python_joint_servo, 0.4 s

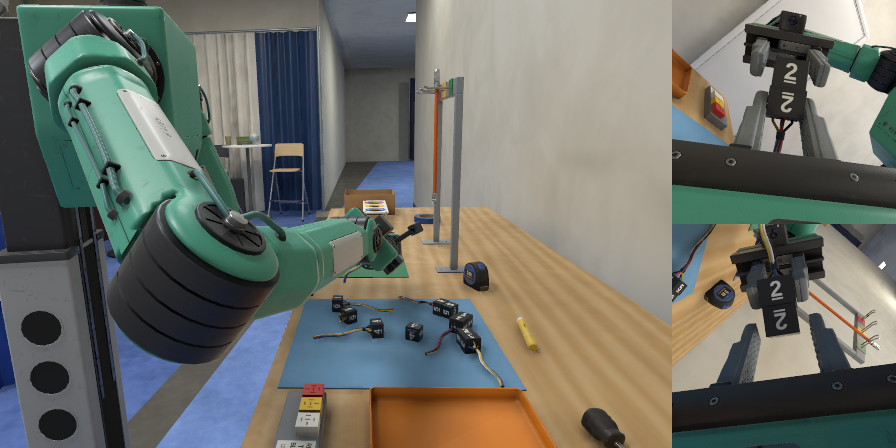R joints 39 55 -73 121 -130 6 -133, 497 -63 199, 43 87 -23, -57 46 68, 46. L joints 17 -1 -14 76 109 -99 140, 488 -34 172, -38 -88 27, -57 46 68, 30. Torso joints 698. Base. Camera 293 -905 415, 14 97 -21, 99 -15 -2
right.servo_j([0.682, 0.956, -1.267, 2.109, -2.272, 0.102, -2.316])
right.gripper.move(0.046)
left.servo_j([0.294, -0.019, -0.243, 1.333, 1.907, -1.720, 2.450])
left.gripper.move(0.030)
torso.move(0.698)
base.move(0.000, 0.000, 0.000)

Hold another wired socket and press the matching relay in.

right.servo_j([0.853, 1.103, -1.445, 2.179, -2.169, 0.055, -2.298])
right.gripper.move(0.043)
left.servo_j([0.251, 0.019, -0.296, 1.466, 1.770, -1.652, 2.430])
left.gripper.move(0.000)
